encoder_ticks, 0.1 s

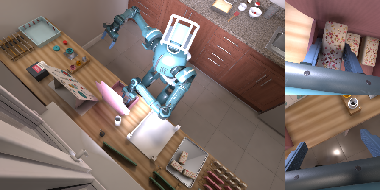R joints 91 99 -64 130 -90 82 31, 373 -397 271, 55 1 -83, 1 -100 0, 110. L joints 80 25 -85 112 -131 99 97, 487 75 121, 53 14 -84, 26 -97 0, 43. Torso joints 369. Base. Camera 816 515 1357, -35 -30 -89, -82 56 14
3088,3180,1319,3527,1029,2981,2402,110,2963,2335,1079,3318,559,3174,3150,43,369,0,0,2048

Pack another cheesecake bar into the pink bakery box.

3088,3180,1319,3527,1029,2981,2402,110,2935,2334,1055,3297,523,3143,3151,40,369,0,0,2048
